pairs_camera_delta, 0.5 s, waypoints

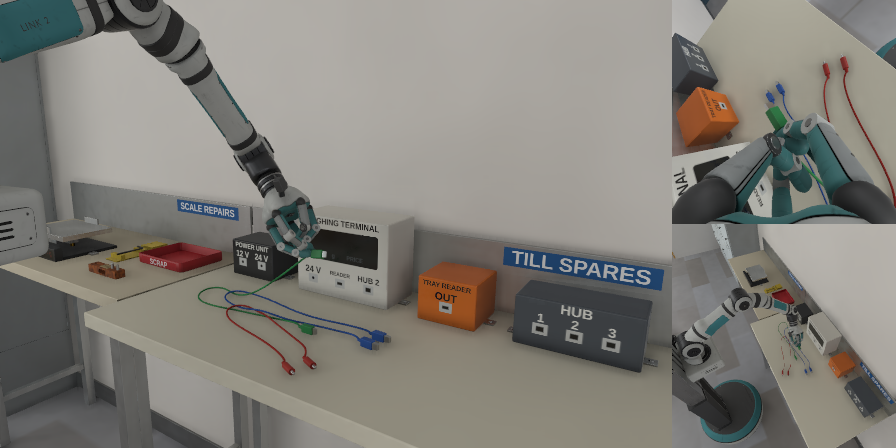R -51 55 1012, 50 82 -29, -55 55 63, 17, tips 0 30 94, -4 2 129, 7 3 140, -11 5 145, 16 6 113. Base. Camera 438, 0 -98 -21

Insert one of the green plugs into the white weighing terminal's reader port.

position x=+0 y=+48 z=+10 grip=-15 thumb thumb_x=+0 thumb_y=-2 thumb_z=+6 index index_x=-13 index_y=+4 index_z=-16 middle middle_x=-17 middle_y=-7 middle_z=-12 ring ring_x=+13 ring_y=-5 ring_z=-6 little little_x=+3 little_y=+0 little_z=-3
